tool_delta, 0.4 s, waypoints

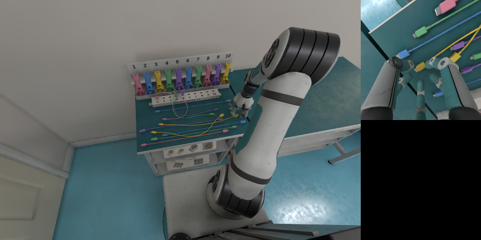R 342 717 544, 0 100 0, -32 0 95, 41, tips 0 -28 147, 27 -9 147, 17 23 146, -17 23 147, -27 -9 147. Base. Head -10 56. Camera 756, 0 83 56, 100 0 0

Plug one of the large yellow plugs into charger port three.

R500500527499500495495t500504500i497502500m498498500r502497500l504500500 B500500500
